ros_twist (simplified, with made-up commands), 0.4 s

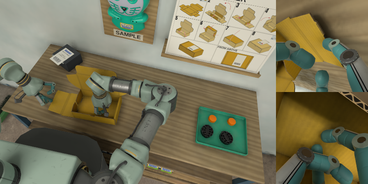R 432 -49 12, 1 1 -100, -3 100 1, 22, tips 0 31 96, 12 0 141, -15 -1 141. L 415 220 44, 1 -45 -89, -2 89 -45, 16, tips 0 10 152, 17 -10 108, -16 -9 108. Base. Camera 13 -274 884, 54 7 -84, 19 -98 4

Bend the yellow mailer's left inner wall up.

right_twist: {linear: {x: 0.001, y: -0.001, z: 0.000}, angular: {x: 0.00, y: 0.00, z: 0.00}}
right_gripper: {position: 0.024}
right_thumb: {thumb_x: 0.000, thumb_y: 0.000, thumb_z: 0.000}
right_index: {index_x: 0.000, index_y: 0.000, index_z: 0.000}
right_middle: {middle_x: 0.000, middle_y: 0.000, middle_z: 0.000}
left_twist: {linear: {x: 0.000, y: -0.035, z: 0.031}, angular: {x: 0.00, y: 0.00, z: 0.00}}
left_gripper: {position: 0.014}
left_thumb: {thumb_x: 0.000, thumb_y: -0.013, thumb_z: -0.009}
left_index: {index_x: 0.000, index_y: 0.000, index_z: 0.000}
left_middle: {middle_x: 0.000, middle_y: 0.000, middle_z: 0.000}
cmd_vel: {linear: {x: 0.000, y: 0.000}, angular: {z: 0.000}}
